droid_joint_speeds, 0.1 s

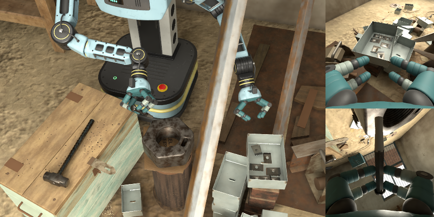R joints 63 -6 -97 85 -8 -75 28, 513 184 531, 90 28 -33, -13 90 42, 11, tips 19 -14 108, 19 13 108, -19 13 108, -19 -14 109. L joints -45 16 39 111 35 -25 94, 316 572 380, 72 40 -56, 49 -87 1, 37, tips 19 27 111, 19 -27 111, -19 -27 111, -19 27 111. Torso joints 284. Camera 1283 630 1647, -57 -26 -78, -32 94 -8

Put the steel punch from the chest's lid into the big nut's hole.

[0.11, -0.14, -0.20, -0.33, -0.31, 0.58, -0.07, 1.00, 0.000, 0.000, 0.000, 0.000, 0.000, 0.000, 0.000, 0.000, 0.000, 0.000, 0.012, -0.010, 0.00, 0.00, 0.00, 0.00, 0.00, 0.00, 0.00, 0.67, 0.000, 0.000, 0.000, 0.000, 0.000, 0.000, 0.000, 0.000, 0.000, 0.000, 0.000, 0.000, 0.000]
